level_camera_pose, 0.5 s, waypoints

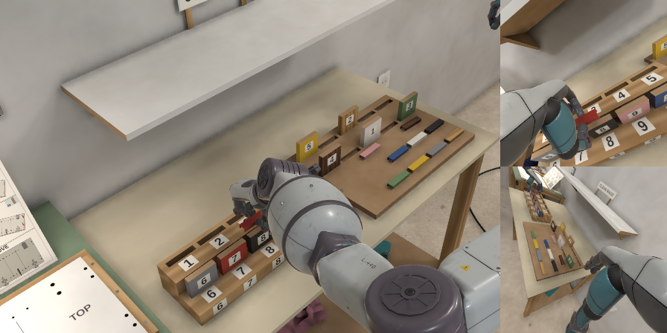R 740 743 1473, -1 100 0, -99 -1 13, 119, tips 21 -14 152, 30 130 154, 6 130 155. L -53 926 896, -2 100 2, 71 3 -71, 5, tips 24 -39 133, 27 -74 135, 8 -55 79. Base. Camera 1824, -4 64 77, 100 7 0
R685686618499600500401499513119t500500500i500500500m500500500 L487731474498600502571503429005t500500500i500500500m500500500 B500500500

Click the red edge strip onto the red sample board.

R685686618500600500401500513119 L472737463498600502571503430000t501496498i500505498m500500501
